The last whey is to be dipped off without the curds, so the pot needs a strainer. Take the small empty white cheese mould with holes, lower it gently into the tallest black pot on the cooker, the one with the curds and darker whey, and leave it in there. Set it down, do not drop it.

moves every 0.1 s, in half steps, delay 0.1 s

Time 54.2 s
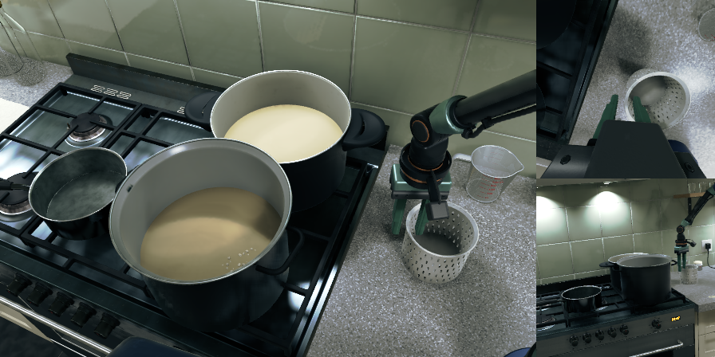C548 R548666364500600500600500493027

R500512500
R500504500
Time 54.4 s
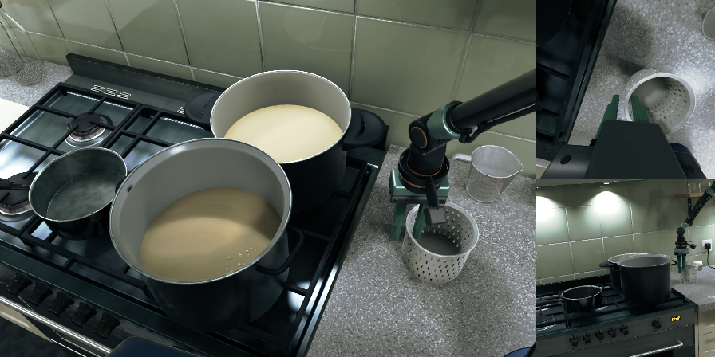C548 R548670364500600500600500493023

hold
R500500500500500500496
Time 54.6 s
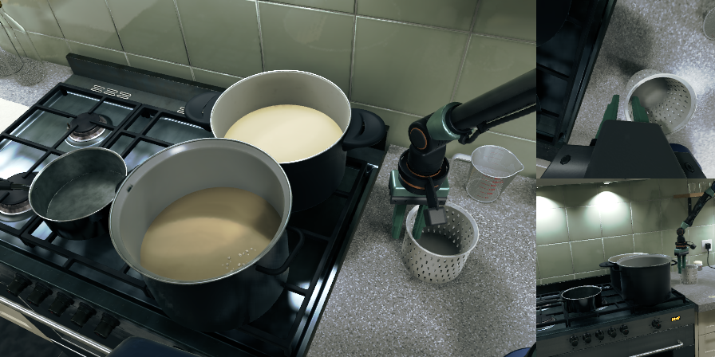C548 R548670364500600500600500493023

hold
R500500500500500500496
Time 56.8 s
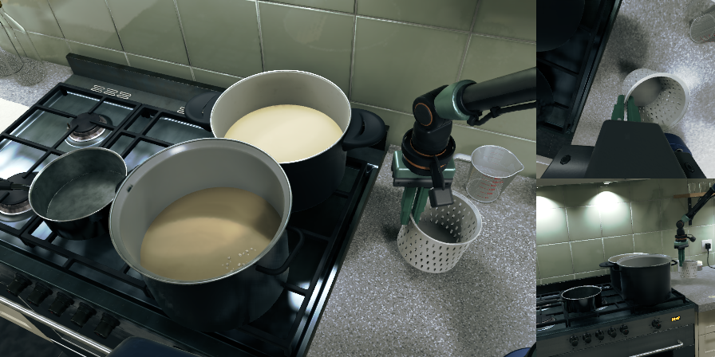C548 R548659364500600500600500492005

R455430498500504500500
R446416497500506500500
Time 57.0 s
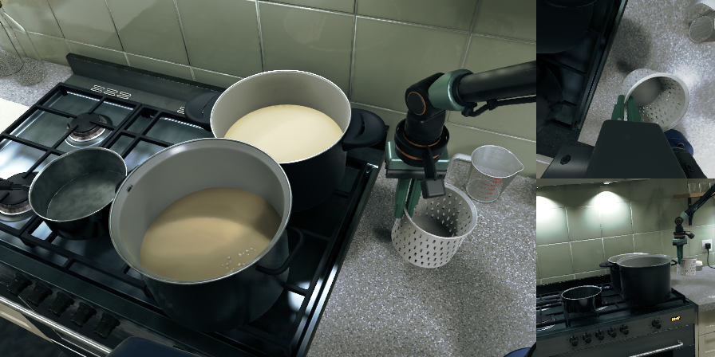C548 R544653364500600500600500491005

R440408497500508500500
R440408497500508500500
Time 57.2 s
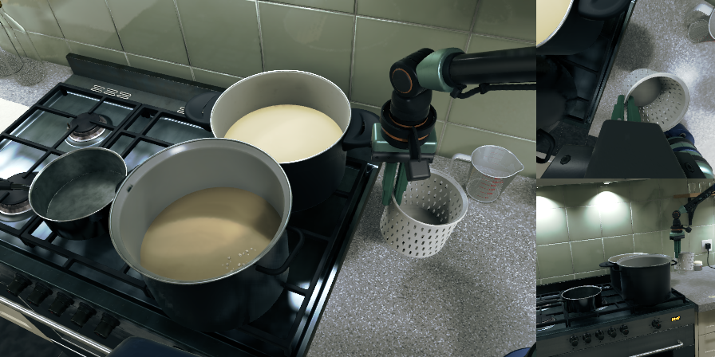C548 R537643363500600500599500488005

R437410496501508502500
R433412495501508502500
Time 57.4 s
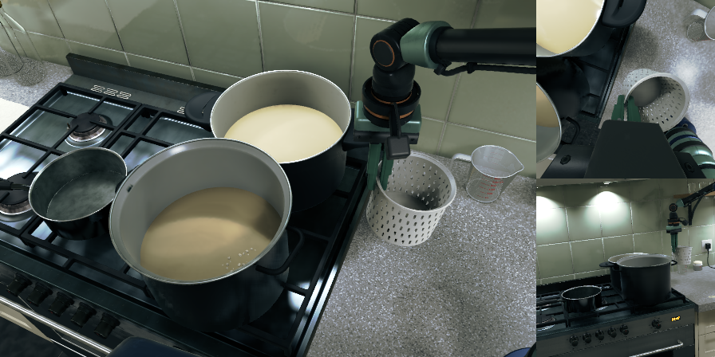C548 R531632363500600500599500485005

R427418497500508500500
R421424497501510502500
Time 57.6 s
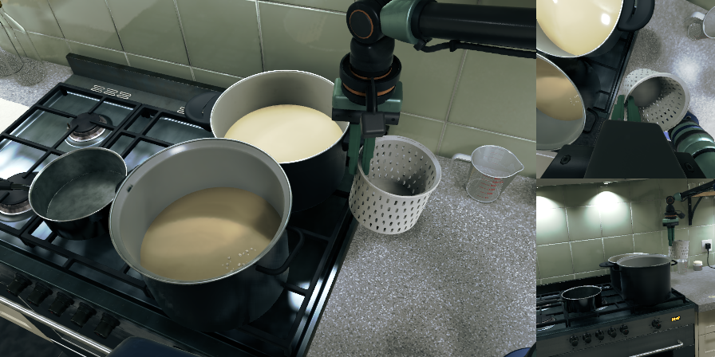C548 R523623362500600500598500482005

R413434498501510502500
R406444498501510502500
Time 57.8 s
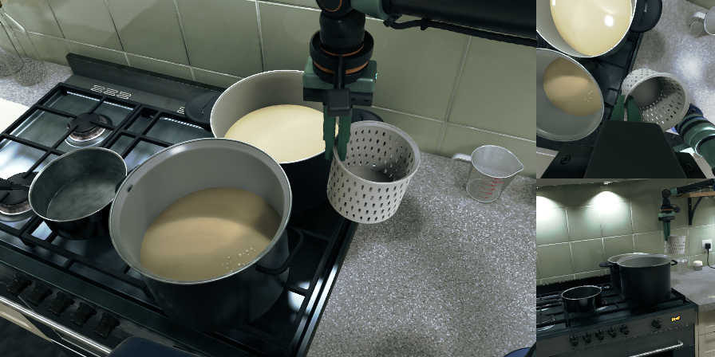C548 R514615362500600500598500478005

R399454496501510504500
R395462496503510503500
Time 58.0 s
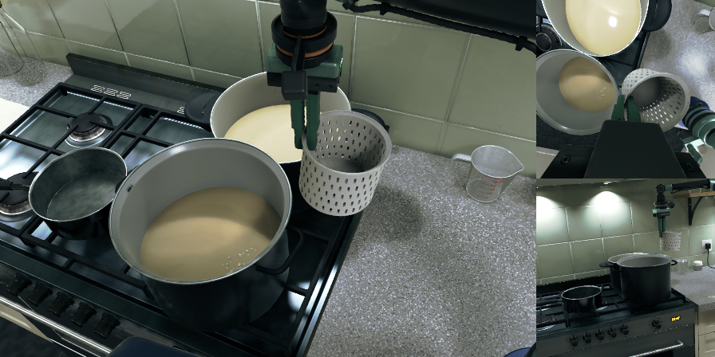C548 R504609362500600500597500474005

R395474496501510504500
R399484496501510504500
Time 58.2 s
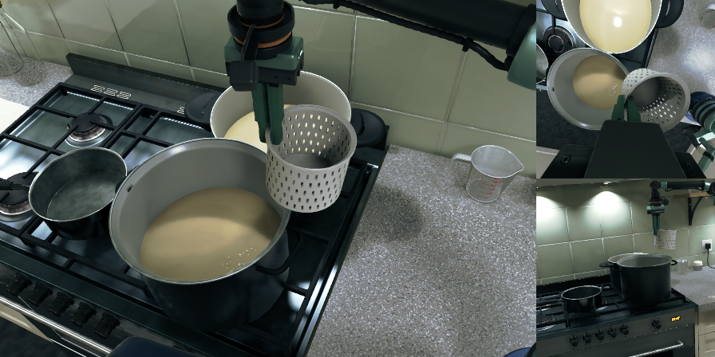C548 R492605361499600501596501470005

R408500496501510504500
R414518496501510504500
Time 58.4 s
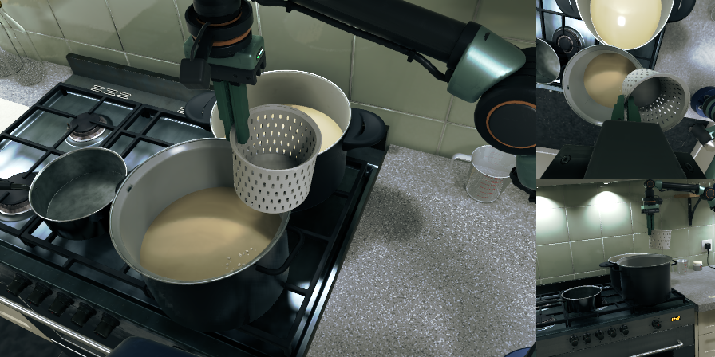C548 R482604360498600501594502467005

R423540497501510502500
R440570497500510500500
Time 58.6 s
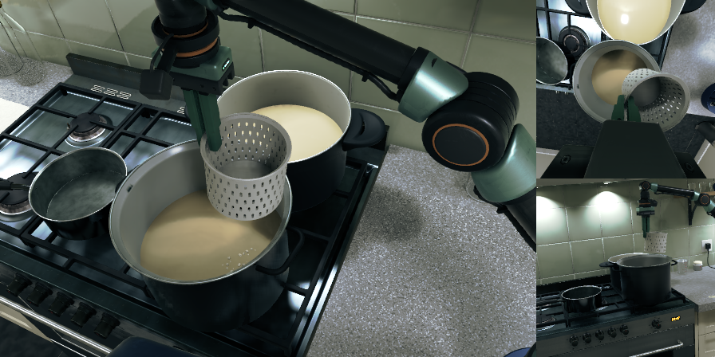C548 R473607360498600501593503463005

R454592497499508498500
R472600497498506494500
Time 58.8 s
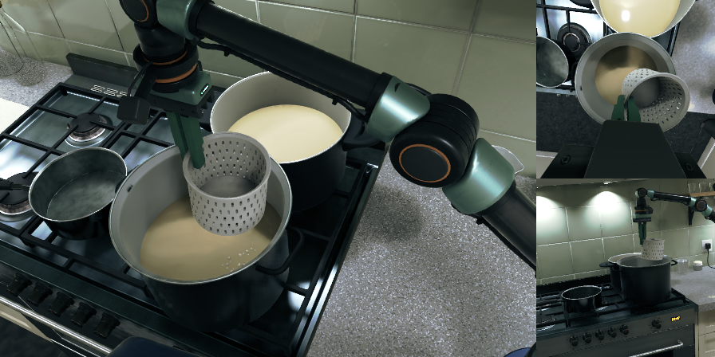C548 R467616359498600501591502460005

R482596498496506493500
R491582499496504493500
